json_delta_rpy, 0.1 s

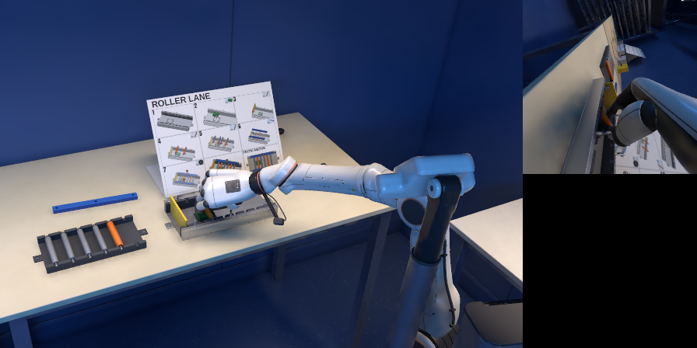R 574 478 37, 59 29 -75, -20 96 21, 3, tips 15 49 176, 23 83 178, 9 64 89, -14 61 80, -31 60 72. Base. Camera -768 633 1054, 81 -19 -55, -18 -98 7

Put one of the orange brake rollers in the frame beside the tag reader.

{"arm": {"grip": 0.05, "thumb": {"thumb_x": 0.5, "thumb_y": -1.1, "thumb_z": -0.3}, "index": {"index_x": -0.1, "index_y": 1.9, "index_z": 0.0}}}
